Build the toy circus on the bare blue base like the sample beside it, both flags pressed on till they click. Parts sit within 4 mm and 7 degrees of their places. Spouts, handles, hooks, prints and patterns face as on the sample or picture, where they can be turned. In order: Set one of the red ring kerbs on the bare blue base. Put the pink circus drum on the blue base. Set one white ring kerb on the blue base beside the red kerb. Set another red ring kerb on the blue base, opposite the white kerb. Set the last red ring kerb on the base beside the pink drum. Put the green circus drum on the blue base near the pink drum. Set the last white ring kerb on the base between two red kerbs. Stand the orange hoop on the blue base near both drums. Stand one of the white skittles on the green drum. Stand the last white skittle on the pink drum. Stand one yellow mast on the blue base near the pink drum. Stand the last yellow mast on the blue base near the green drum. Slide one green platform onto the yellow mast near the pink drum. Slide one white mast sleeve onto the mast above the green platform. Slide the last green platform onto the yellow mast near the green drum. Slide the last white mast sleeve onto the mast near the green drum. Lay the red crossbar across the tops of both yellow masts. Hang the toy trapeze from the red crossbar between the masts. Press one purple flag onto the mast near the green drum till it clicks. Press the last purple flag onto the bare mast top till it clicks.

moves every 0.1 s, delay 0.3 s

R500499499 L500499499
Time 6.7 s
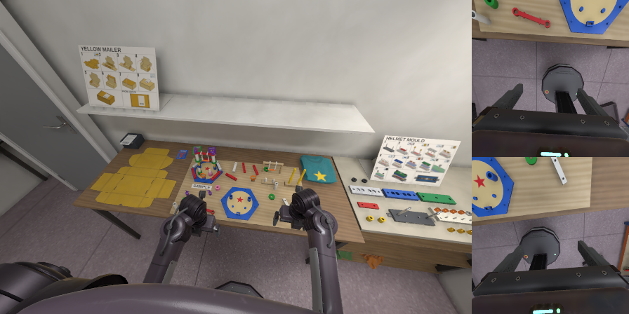C546 R553668311500600500599500485110e544625224 L464668305500600500599500485110e442621218

hold
R499497502501500500500
R499494506503501499500
R498490511504501498500
R497486515505501497500 L500500499
R496483518507502497500
R493479521509502497500
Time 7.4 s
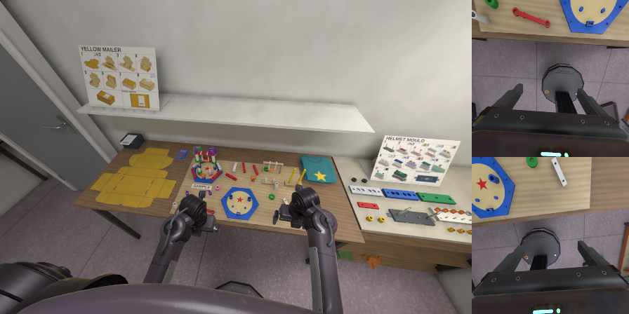C546 R552666313501600503599499484110e546625226 L464668305500600500599500485110e442621218

R492475524510502496500
R490471526511502496500e514499517
R487469526513502497500e514498518
R485467525514502497500e518497518
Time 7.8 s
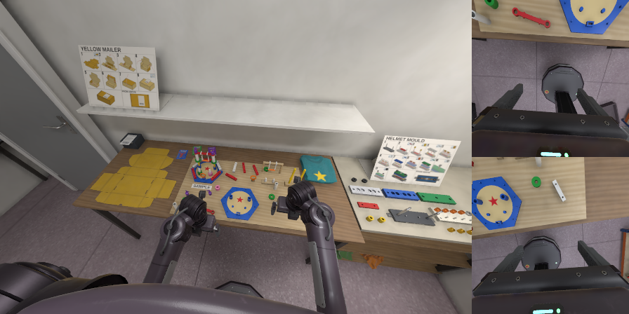C546 R550658322506599514598496481110e552625230 L464668305500600500599500485110e442621218

R482465524515502497500e521496520
R480464522516502498500e523495522
R478464519516502499500e524493522
R476465515516502500500e526490523
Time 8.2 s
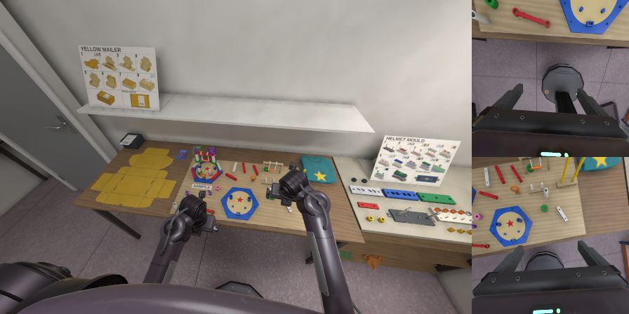C546 R544644334512594533597495477110e560624238 L464668304500600500599500485110e442621218

R475468511516502501500e527487523
R475472506516501501500e528485522
R476477501515500502500
R478483497513500504500
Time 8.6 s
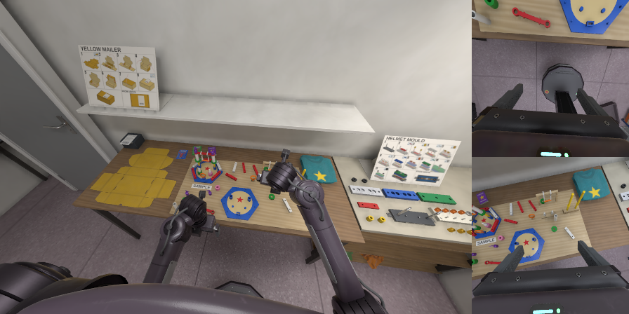C546 R534629342516583554596500473110e571620248 L464668304500600500599500485110e442621218

R482490492512500504500
R486497489510500505500e531473518
R492504487508499505500e528473515
R495515488504494501500e528470514
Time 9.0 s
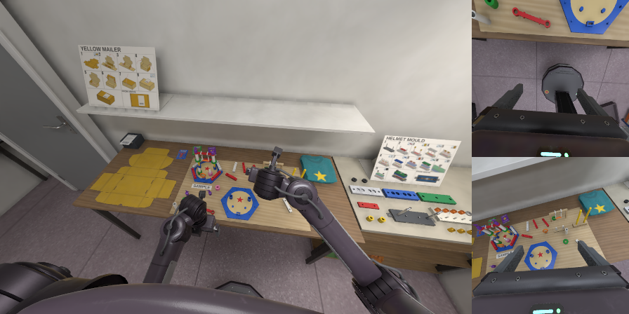C546 R522619342513568573596510473110e586610257 L464668304500600500599500485110e442621218

R495529497497481490500e523469515
R492537508490467479500e511475517
R491538513487459474500e500484516
R491533511486457474500e495489516
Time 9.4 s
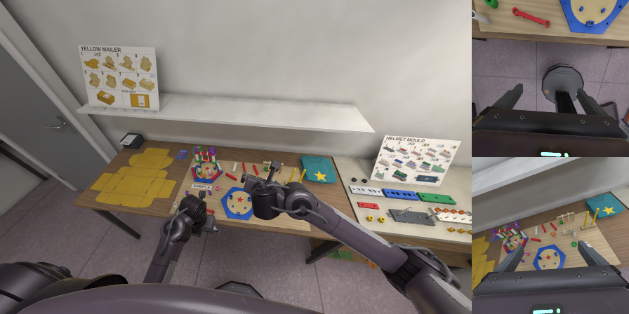C546 R519626339504564577599509487110e598596265 L464668304500600500599500485110e442621218

R494526508487457476500
R497513504490459480500e499476520
R502496500493467486500e505466520
R508482498495478492500e509459517
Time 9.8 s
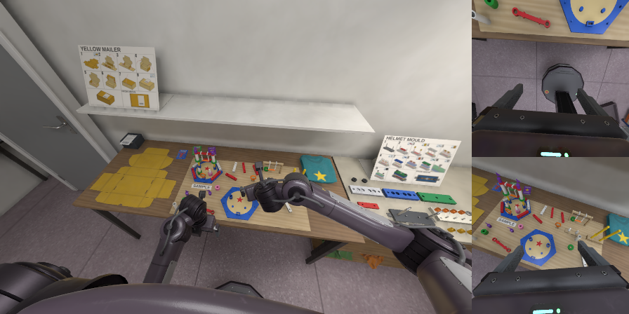C546 R516640343489577563588478543110e597589272 L464668304500600500599500485110e442621218

R512477495496486495500e510457512
R517477493496491495500e510456508
R520478492496493494500e511458504
R523478490495494494500e508458501
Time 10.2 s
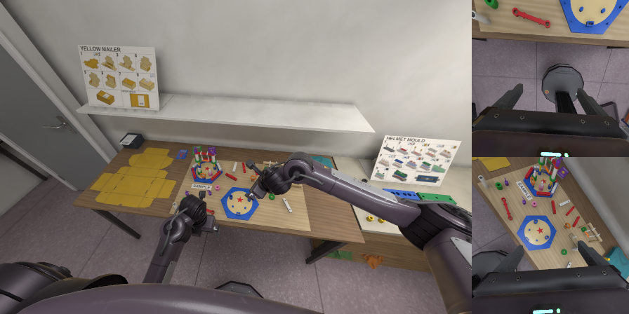C546 R518637344480586548555469578110e601572279 L464668304500600500599500485110e442621217

R526479488494496494500e508459497
R528479488493498494500e508461495
R529479486493499494500e506463493
R530479484493500495500e505464490
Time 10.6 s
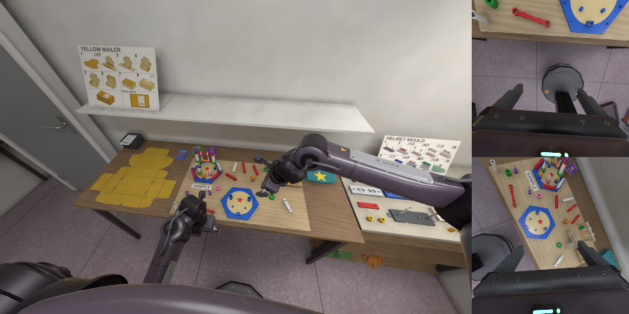C546 R528628340484590540543471585110e605553279 L464668304500600500599500485110e442621217

R530479483493502495500e506467487
R529479483493503495500e505470487
R527480482493503496500e504472486
R525480481493504497500e503474485
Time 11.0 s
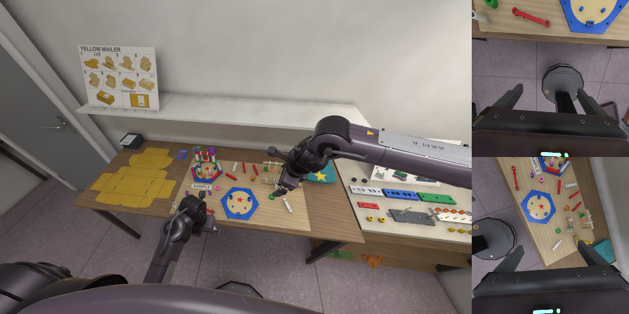C546 R542619334491595530541476588110e609537274 L464668304500600500599500485110e442621217

R523480480493505497500e503477484
R521481481493505498500e502479484
R520482481494506498500e502481484
R517483481495506499500e502484485
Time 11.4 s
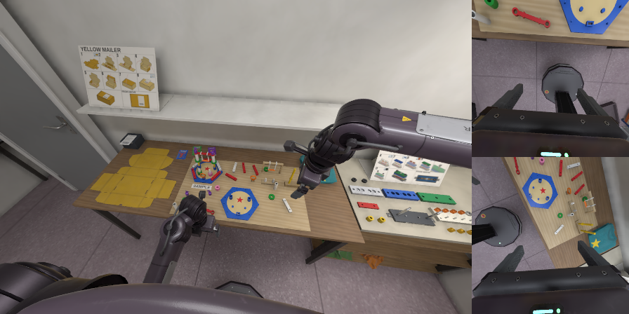C546 R554610327498598520544483588110e611526266 L464668304500600500599500485110e442621218

R514484481495505499500e502486486
R512486482495505500500e501488487
R510488483495505500500e500489487
R509488485496505500500e500491488
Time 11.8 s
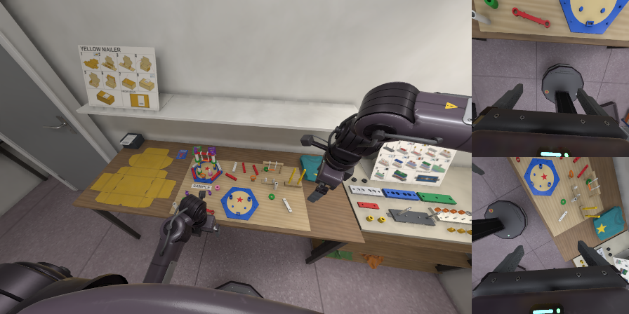C546 R563602319501599511552490585110e613519259 L464668304500600500599500485110e442621218

R507489486497504500500e501493490
R505491488497503501500e500493492
R504493489497503501500e500494493
R503493491498503500500e500496494
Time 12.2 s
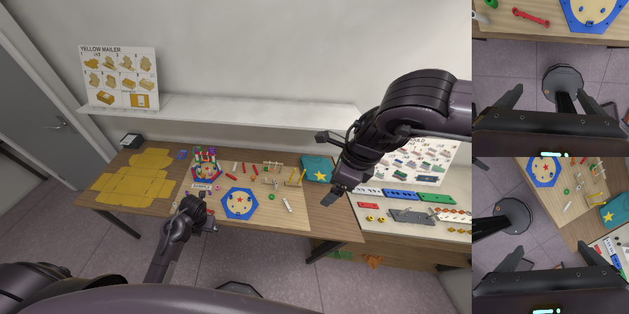C546 R567597312501600505558495581110e614514252 L464668304500600500599500485110e442621218

R502495493498502500500e499497496
R501496494
R500497496499501500500
hold
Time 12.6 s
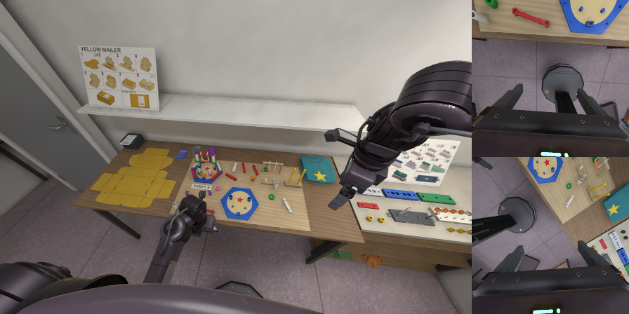C546 R570594308500600501562499579110e614513249 L464668304500600500599500485110e442621218

hold
hold
hold
R498499499
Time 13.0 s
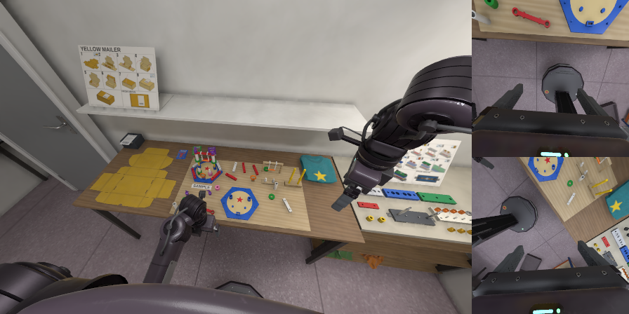C546 R570593307500600500563500578110e614512249 L464668304500600500599500485110e442621218

R497499498
hold
R499499498
hold
R499499499
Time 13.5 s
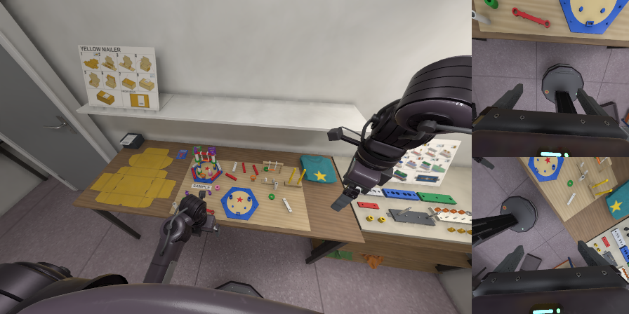C546 R570593307500600500563500578110e614512249 L464668304500600500599500485110e442621218

hold
L500499501501501500500
L503499505502502499500
L507498509504504499500
L510497513506506499500
L513497516507509499500
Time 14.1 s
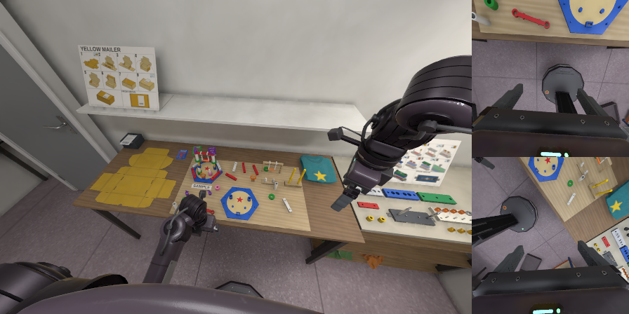C546 R570593307500600500563500578110e614512249 L465668306500600501599500483110e442622219

L517496519509511498500e489502514
L520494522511512498500e487502516
L523493524512514498500e486503519
L526493525513516498500e485503521
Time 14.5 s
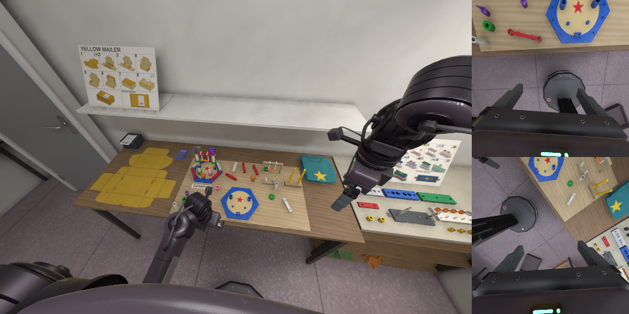C546 R570593307500600500562500578110e614512249 L471667313503599512596501471110e438623223

L528493525514518498500e484502523
L530492524515520499500e483500525
L531493522515521499500e481498527
L532494519516522499500e480496529
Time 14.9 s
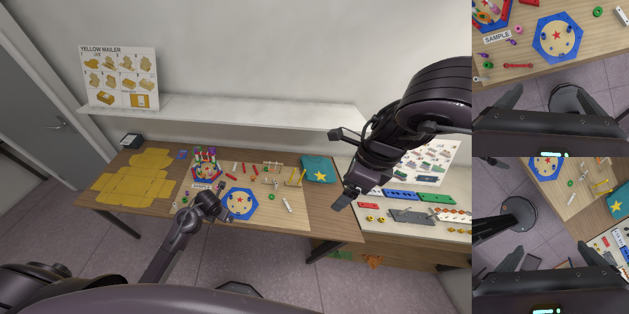C546 R570593307500600500563500578110e614512249 L482664324510595529586506449110e430624232

L531496516516524500500
L528498513516525501500
L524502510516525502500e475488533
L519505507516525503500e473484534
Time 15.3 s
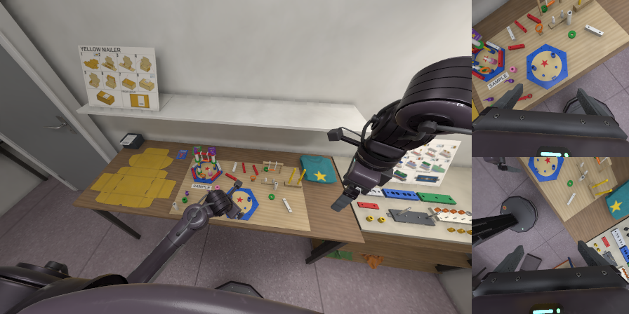C546 R570593307500600500563500578110e614512248 L497662334523586545564522426110e421622245

L514507504515525502500e474481532
L510509501514525502500e475479531
L507509498513525501500e477477530
L506507493512524500500e479475528
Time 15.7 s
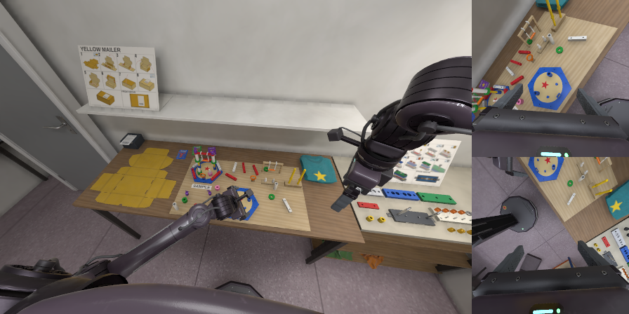C546 R570593307500600500563500578110e614512248 L506664337539576553532543415110e409615259

L506504488510524499500e482474526
L508500481508524497500e485474525
L510498473506524496500e488475524
L509496465504525496500e490475522
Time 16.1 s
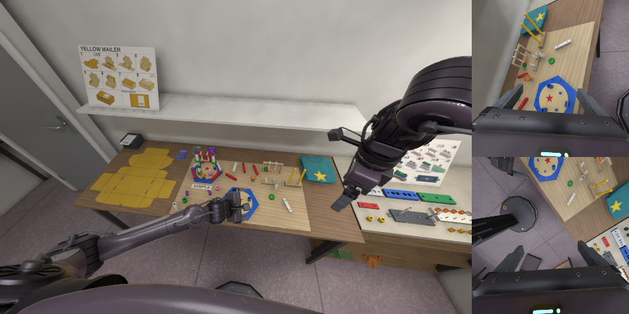C546 R570593306500600500563500578110e614512248 L509667335557567548499559419110e400605271

L506495459502525496500e492474521
L501495455500524496500e493473520
L495495456497523497500e493472519
L489492462495520498500e495471519
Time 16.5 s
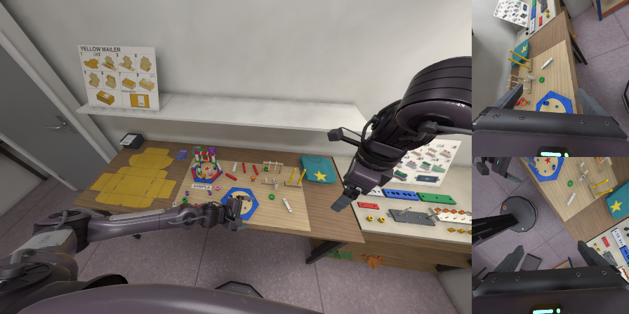C546 R570593306500600500563500578110e614512248 L513666321576560527474565429110e394593281

L487488472492516500500e497471518
L487484483490512502500e500472517
L488482494489507505500e502471517
L489479502488504508500e504471517
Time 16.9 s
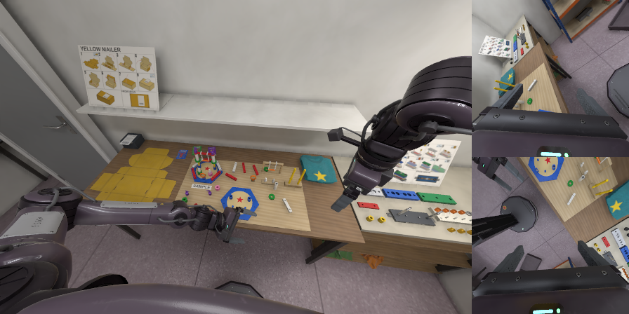C546 R570593306500600500563500578110e614512248 L510662305581558499455561435110e392580288

L488476507488501510500e504471515
L487475510489498512500e505470514
L485475512490497514500e505469512
L483475513491495515500e505468509
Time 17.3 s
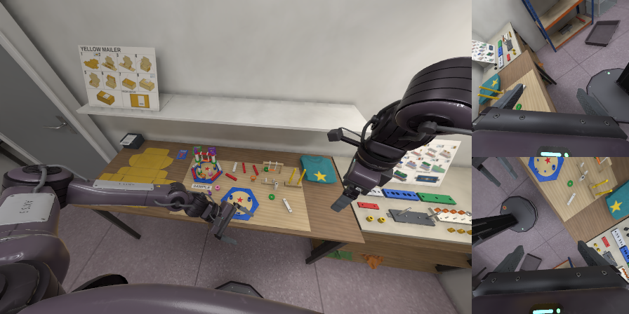C546 R570593306500600499563500578110e614512248 L504654305574565483445544429110e392567294

L481474513492493515500e505467508
L478474513493492515500e503467505
L476474514494491516500e504470503
L476473513495489516500e505470501
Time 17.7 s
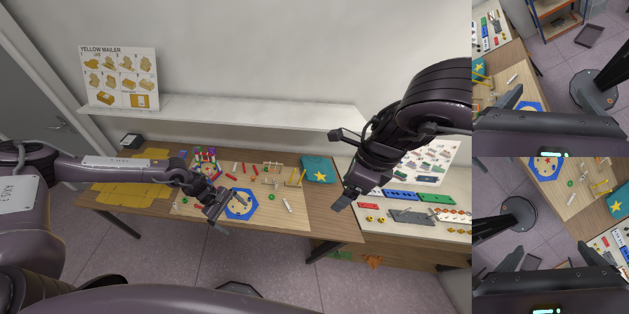C546 R570594306500600500563500578110e614513248 L496643311560577478444520419110e393553298

L476473512496488516500e503471499
L475474511497487515500e504473497
L475473510498486515500e503474496
L475473509499486514500e504474495
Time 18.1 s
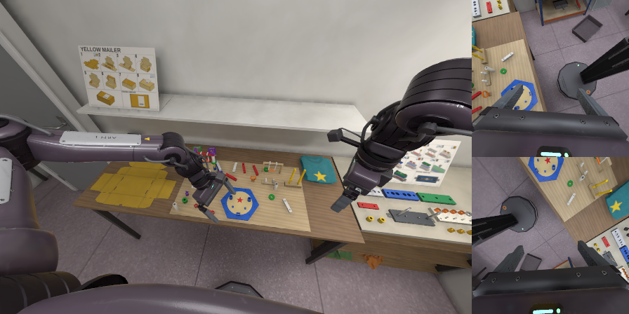C546 R570593306500600499563501578110e614512248 L484629318542589480459499409110e393539297

L475474508499486513500e503476494
L475474507500485512500e502478492
L477474505501485511500e503480492
L478475504501485511500e502481492
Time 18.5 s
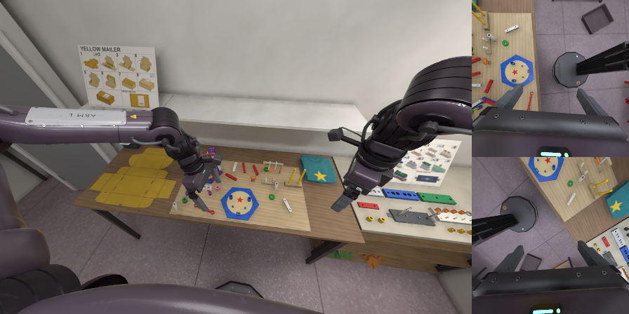C546 R570593306500600500563500578110e614512248 L474619322528595486478492403110e393528294

L479476503501486510500e502482492
L481478502501487508500e502484492
L482480502502487507500e502485492
L483481501502488507500e502487493
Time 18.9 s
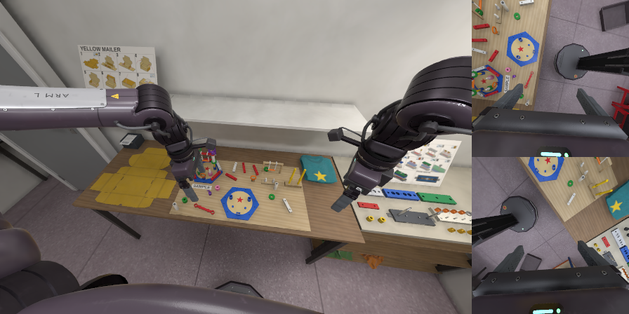C546 R570593306500600499563500578110e614512248 L464608324515598492503491400110e393519289

L485483500502489506500e502489493
L487485499502490505500e502491494
L489486498501492504500e502492495
L491488498501493503500e502493496
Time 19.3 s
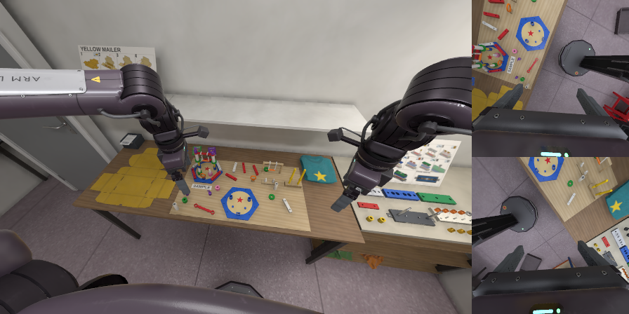C546 R570593306500600499563500578110e614512248 L456600325506600497523496403110e392514284

L493491499501494503500e502494497
L495494499501496502500e503496499
L496496499501497501500
L498497499
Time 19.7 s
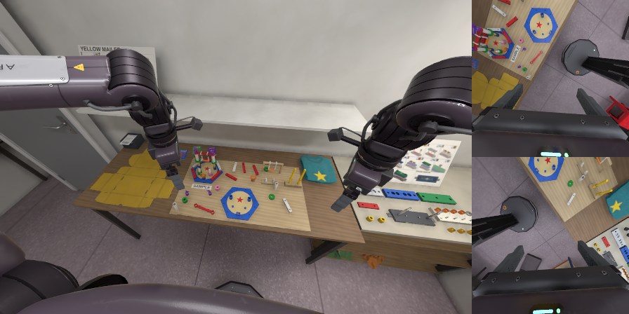C546 R570593306500600500563500578110e614512248 L452594325501600499534499406110e392511282

hold
hold
hold
hold
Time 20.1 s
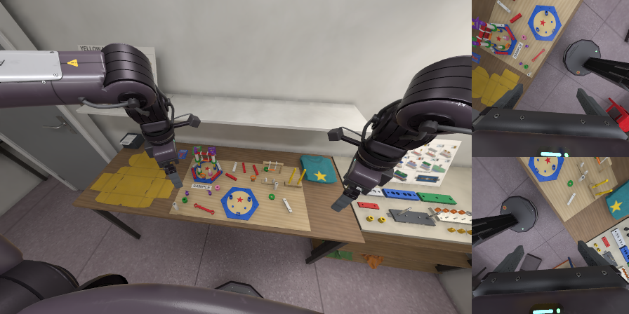C546 R570593306500600500563500578110e614512248 L451593325500600500536500407110e392511281

L500499498
L500499497
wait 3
B501500500
B505501500
B513502501
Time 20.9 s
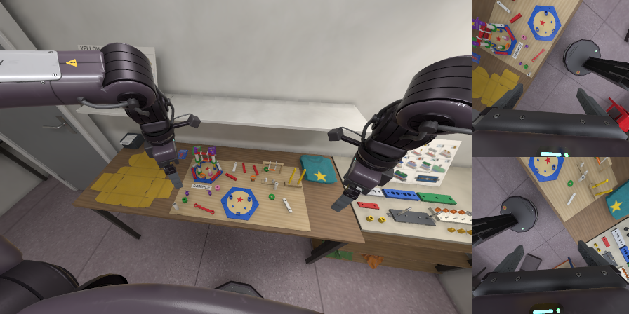C546 R570593306500600500563500578110e614512248 L451593325500600500536500407110e392511281

B520503501
R500501503500500500500 B527504502
B533506502
B538507502
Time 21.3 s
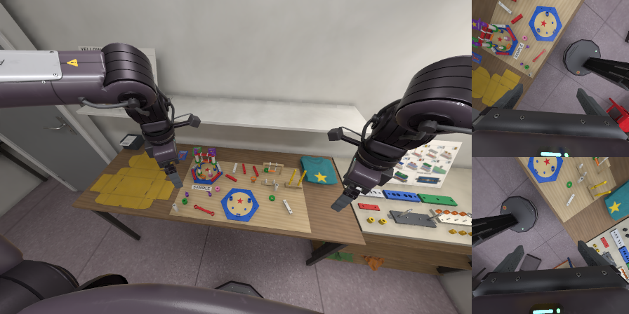C545 R570593307500600500563500578110e614512251 L452593326500600500536500407110e392511283

R498499499 B542507503
B545507503
B546507503
B547508503
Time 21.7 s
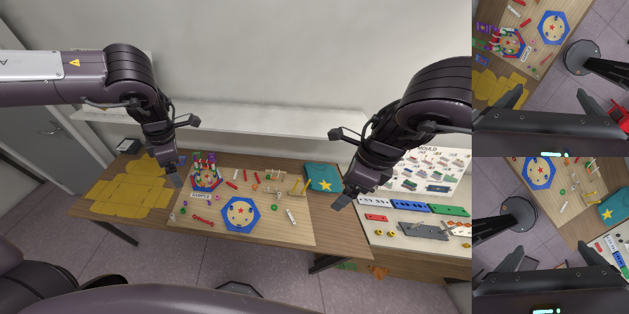C546 R570593307500600500563500578110e614512248 L452593325500600500536500407110e392511281

B547508503
B546507503
B542506503
B539506502
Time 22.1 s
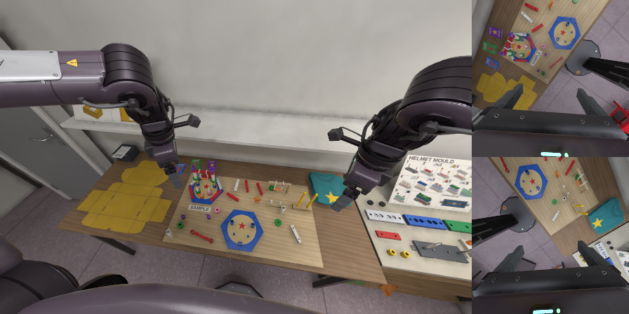C546 R570593307500600500563500578110e614512248 L451593325500600500536500407110e392511281

B534506502
B528505502
B521503501
B515502501
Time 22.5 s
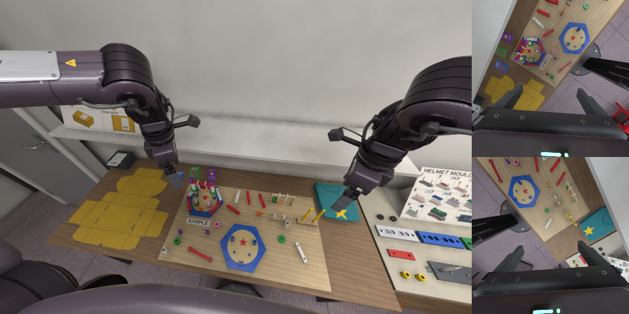C546 R570593306500600500563500578110e614512247 L451593324500600500536500407110e391511279

B508501501
hold
hold
hold
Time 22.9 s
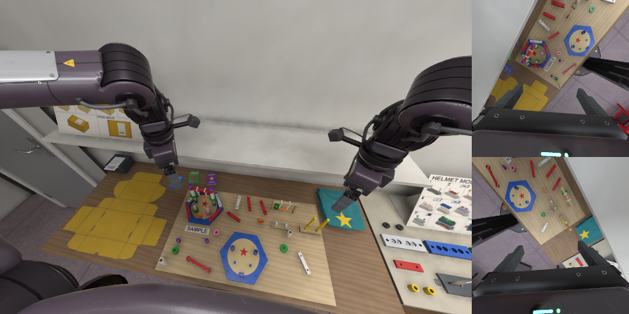C546 R570593306500600500563500578110e615512246 L451593324501600500536500407110e391511279

R500502499 L500502499
R500507501e498506504 L500507501e503506503
R500512502e498512503 L500512502e502512502
R500515500e499516502 L500515500e502516501
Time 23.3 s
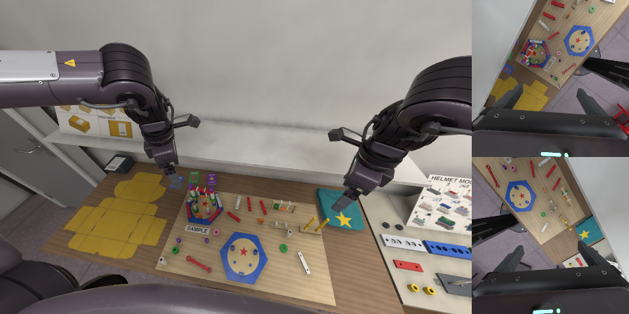C546 R570593306500600500563500578110e614513249 L451593325500600500536500407110e392511282

R499518498e499518501 L500517498e501518501
R499522497e500521502 L499521497e501521502
R500524497e500522503 L499524498e501522503
R500523498e499521503 L500523499e502521503
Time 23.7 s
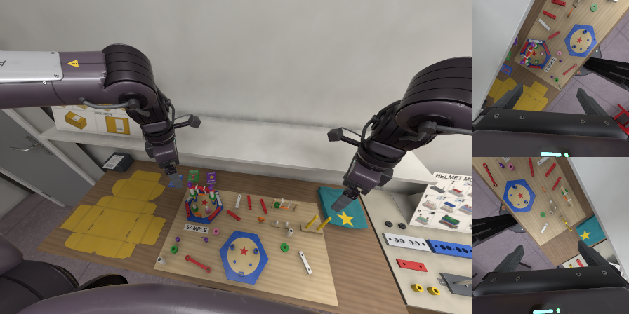C546 R570594306500600500563500578110e614513248 L452593324500600500536500407110e392511281

R500520499e499520503 L500521499e502520502
R500519500e499520503 L500520499e502519502
R500519499e499519502 L500519498e502519502
R500518498e499519502 L500518498e501519501
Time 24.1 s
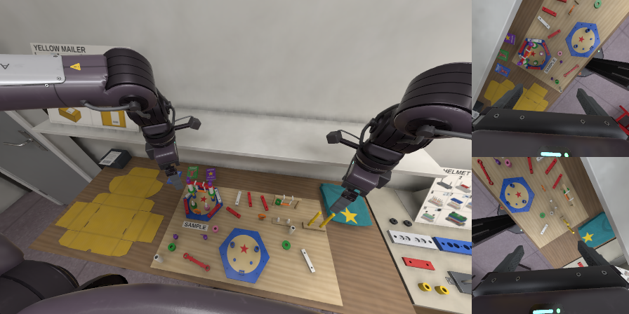C546 R570595306500600500562500578110e615513248 L451595325500600500536500407110e392511281

R500517498e499519502 L499517498e501519501
R500519499e499519502 L499519498e502519502
R499519499e498519502 L500519499e502519502
R499520499e499520502 L500520499e502520502
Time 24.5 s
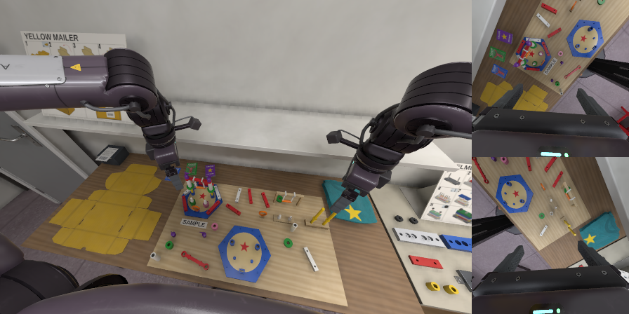C546 R570595306500600500563500578110e615513248 L451595325500600500536500407110e392511281

R500519499e499520502 L500519499e502520502
R500519499e499520502 L500519499e502520502
R500520498e499520502 L500520499e502520502
R500519498e499519502 L500519498e502519501
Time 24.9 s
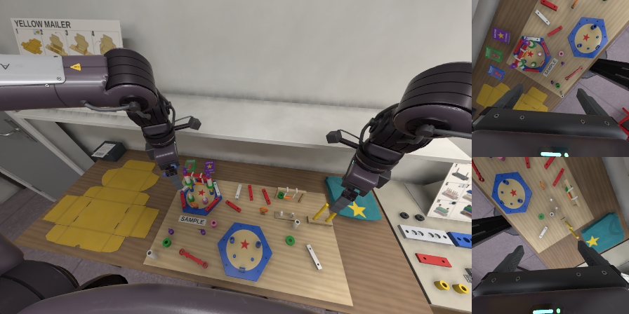C546 R570595306500600500562500578110e615513248 L451595325500600500536500407110e392511281

R500518499e499519502 L500519498e501519501
R500519499e499519502 L499519499e501520502
R500519499e499519502 L499519499e501520502
R500518499e499519502 L500518499e502519501
